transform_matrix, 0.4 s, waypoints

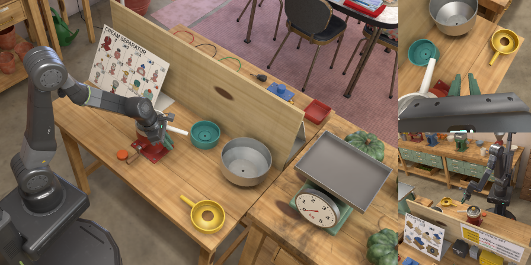R 461 -307 186, 24 -43 -87, -87 -50 1, 17. Base. Camera -333 -876 1423, 56 31 -76, 55 -84 6
matrix: 0.440 -0.866 0.237 0.461 -0.753 -0.500 -0.428 -0.307 0.489 0.010 -0.872 0.186; gripper: 0.017
base: 0.000 0.000 0.000

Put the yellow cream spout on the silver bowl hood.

matrix: 0.215 -0.970 0.116 0.432 -0.840 -0.244 -0.484 -0.463 0.498 0.007 -0.867 0.137
